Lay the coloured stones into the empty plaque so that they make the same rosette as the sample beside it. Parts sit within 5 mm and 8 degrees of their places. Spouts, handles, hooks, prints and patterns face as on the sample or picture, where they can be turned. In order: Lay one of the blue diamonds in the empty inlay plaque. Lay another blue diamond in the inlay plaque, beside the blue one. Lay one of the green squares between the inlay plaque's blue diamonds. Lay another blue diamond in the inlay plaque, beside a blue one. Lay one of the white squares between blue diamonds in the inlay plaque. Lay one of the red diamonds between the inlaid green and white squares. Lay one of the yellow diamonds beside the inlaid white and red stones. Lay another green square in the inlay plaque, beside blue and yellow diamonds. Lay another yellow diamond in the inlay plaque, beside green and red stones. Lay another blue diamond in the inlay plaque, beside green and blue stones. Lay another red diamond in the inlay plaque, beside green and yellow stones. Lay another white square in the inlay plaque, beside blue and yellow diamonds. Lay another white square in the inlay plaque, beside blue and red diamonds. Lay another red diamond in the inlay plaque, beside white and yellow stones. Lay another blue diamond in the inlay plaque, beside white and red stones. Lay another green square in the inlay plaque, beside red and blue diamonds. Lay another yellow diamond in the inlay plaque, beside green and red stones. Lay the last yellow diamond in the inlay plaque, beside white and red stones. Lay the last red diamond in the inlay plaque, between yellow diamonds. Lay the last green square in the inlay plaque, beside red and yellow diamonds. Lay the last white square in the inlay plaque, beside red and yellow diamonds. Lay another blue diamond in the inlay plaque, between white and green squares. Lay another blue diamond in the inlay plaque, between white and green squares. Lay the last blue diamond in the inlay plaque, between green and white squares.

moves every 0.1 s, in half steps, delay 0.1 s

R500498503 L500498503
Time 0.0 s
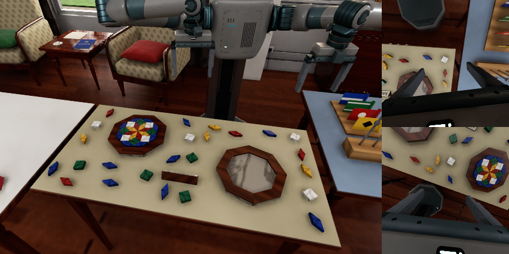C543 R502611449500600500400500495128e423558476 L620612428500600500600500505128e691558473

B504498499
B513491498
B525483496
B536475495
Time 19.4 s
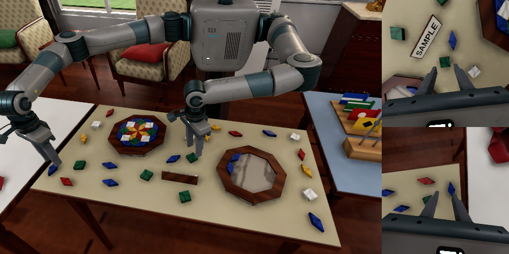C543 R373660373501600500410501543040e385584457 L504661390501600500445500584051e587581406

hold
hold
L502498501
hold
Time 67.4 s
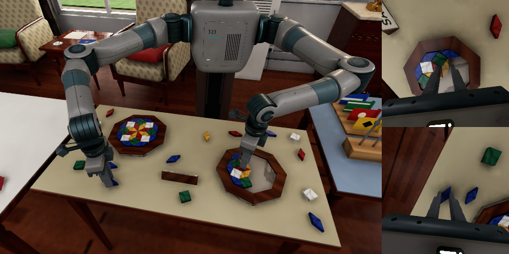C543 R429669359500600500480500598023e400589438 L554664379500600500548500588030e633586411

R536442501500498500500 L501466516500492500500e501478498
R564450500 L502472524500488500510
R594460497 L500476534500486500500
R617472496502498501500 L501484543500484500500
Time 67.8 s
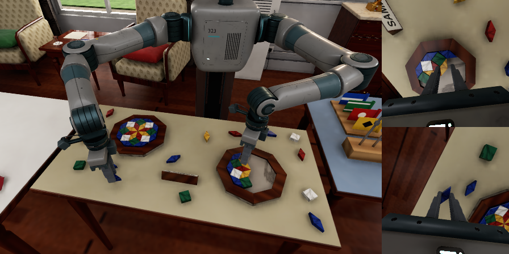C543 R435660359500600500479500598023e400585437 L554659381500600500544500590041e633582412

R635476494 L499490549500484500500
R644482493500496500500 L501494553500484500500
R648488494 L500496554500484500500
R648492494e579496439 L499498556500484500500
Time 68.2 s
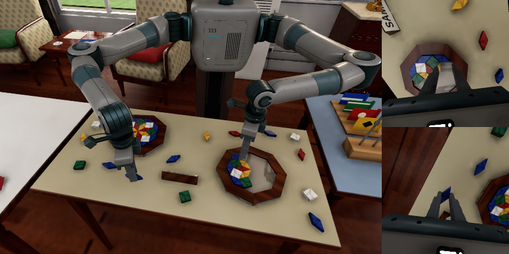C543 R456657357500600501478499597023e408584430 L554658389500600500536500593040e635581412

R648496494 L499498556500484500500
R651496493500498500500 L499498556502484501500
R651498493 L499498556502484501500
R651498493498496499500 L501498557502484501500e503494502
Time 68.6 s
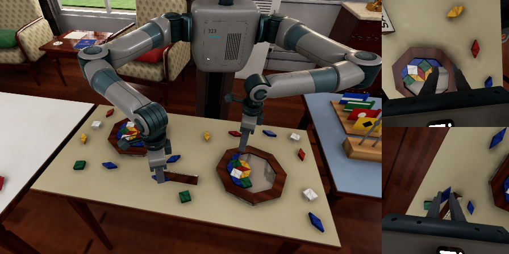C543 R482657356500600501476499597023e425583418 L553658398500600500527501596040e637581413

R648498494e606506449 L501498557500484500500e502494501
R648498494e612500451 L499498556501484498500
R648496494498498499500e620496454 L499498556501484498500
R648498494500498500500e625500460 L499500556500484500500
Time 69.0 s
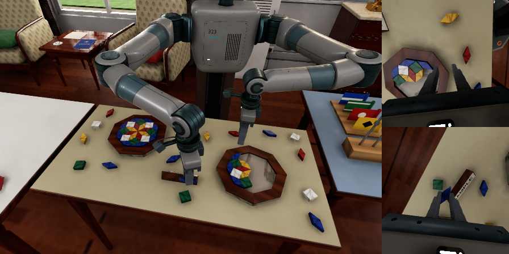C543 R506657354500600500475500597023e442583411 L553658407500600500518500598040e637580413

R648498494e633506463 L499500556500484500500
R648498494500498500500 L499500556502484501500
R650498495 L499498556502484501500
R647500495498498499500 L497500555502484501500
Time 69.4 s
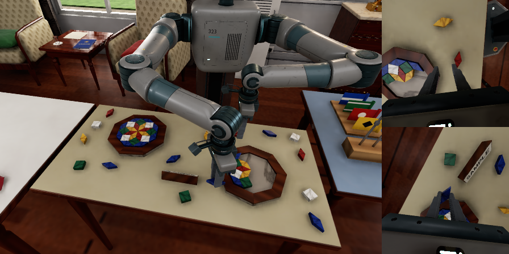C543 R527657353500600501474499597023e458583406 L553658414500600500510500600040e637580413

R644506496 L498504553500484500500
R630512495498498499500 L498512550500484500500
R611516497 L498516543500484500500
R581514497498498499500 L498514530501488498500
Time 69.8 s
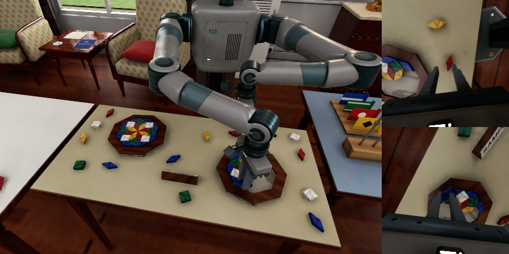C543 R552659352500600501473499596023e485585405 L553660423500600499500501600040e636582413

L499508519
R519502501
hold
hold
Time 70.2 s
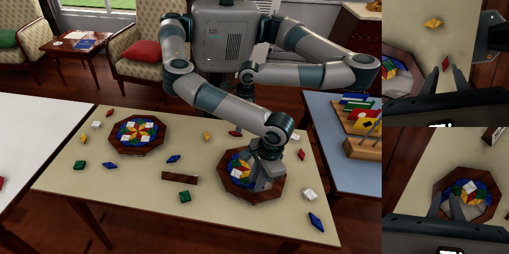C543 R558660352500600501473500596023e491586405 L553661425500600500497500600040e635583412

hold
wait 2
R496498502 L496500502
R495498504
hold
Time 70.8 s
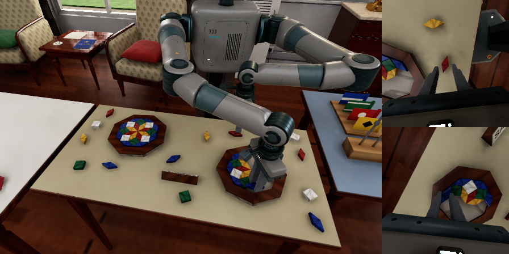C543 R558660352500600501473500596023e491586405 L553661425500600500497500600040e635583412

L497498500
hold
hold
R497508500499500502500 L499510502
R496516502 L499520502
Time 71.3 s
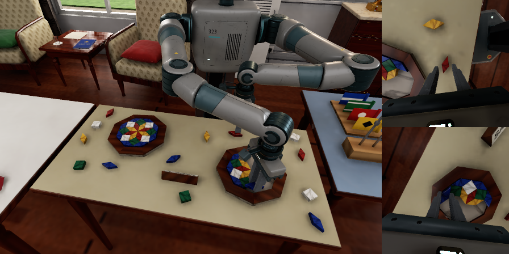C543 R557660352500600501473500596023e491586405 L552661425500600500497500600040e635583412

R498518503 L498528503
R498514506 L498530503
R500506507 L498526503
R499502509 L499522502
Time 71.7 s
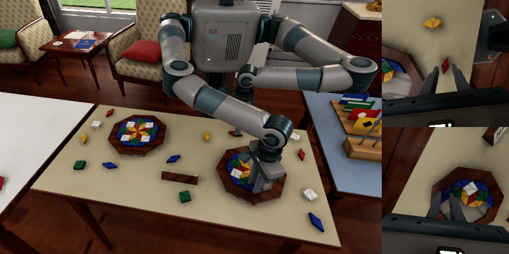C543 R557663352499600500473500596023e491588405 L552665425500600500497500600040e634586412

R500502507 L499518502
R499506504 L499514502
R498506503
R497506500 L499506502
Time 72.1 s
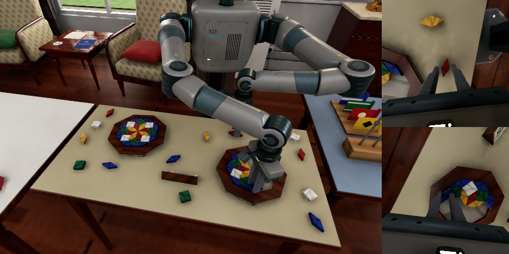C543 R557664353499600500473500596023e490588405 L552668425500600500497500600040e634589412

hold
hold
hold
R498498503500500500510 L499498502500498500460
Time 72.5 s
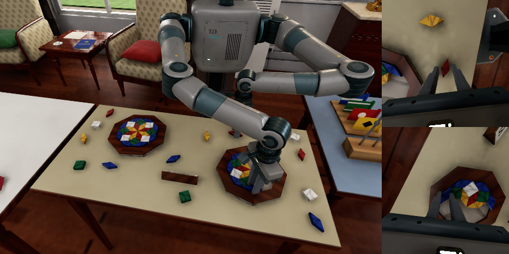C543 R557665353500600500473500596023e490589405 L552669425500600500497500600040e634590412

R498498503500500500507
hold
hold
R498496503 L499494502
R495482504 L499474502500502500500
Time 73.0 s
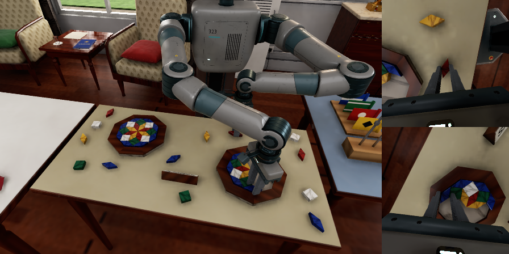C543 R557665353499600500473500596030e490589405 L552669425500600500496500600023e634590412

R491470506 L499454502499506502500e504462501
R476464512498502499500 L499444502499512502500e504456501
R458468524498504499521 L497446500500518500500
R429474537500506500500 L499458494501522498500
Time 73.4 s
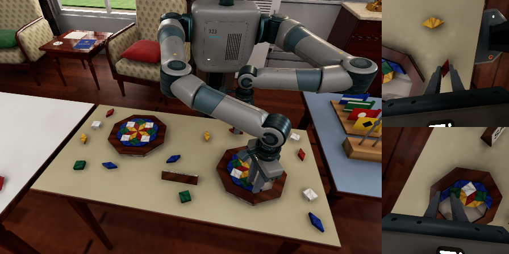C543 R556662353500600500473500596030e488587405 L552664425499600500499500600023e635585412

R406478548500506500500 L499466487501524498500
R386484558501506498500 L500476476500526500500
R376490566501506498500 L502480470500526500500
R370496571503506500500 L504488461500526500500
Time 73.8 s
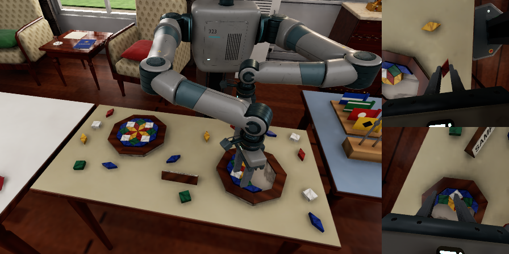C543 R540658361500600499476501597051e464584405 L552658422500600500513500599023e636580413

R367498571502506501500 L503492458498526499500
R367500571502506501500 L506496455498526499500
R367500571502506501500 L506498455497526500500
R367498571503508500500 L506498455499526502500
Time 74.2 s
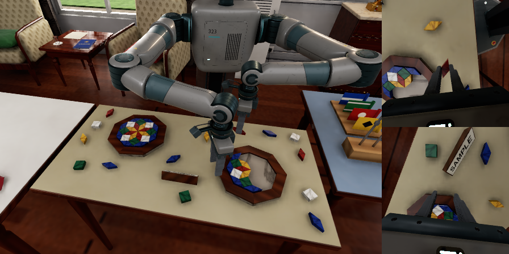C543 R522658370500600499479501598051e446584409 L553657416500600500526500597023e637580413

R367498571 L504498454499526502500
R367498571502508501500 L504498454500526500500
R367500571502506501500 L506498455498526499500
R368500570502506501500e385496580 L507498453498526499500
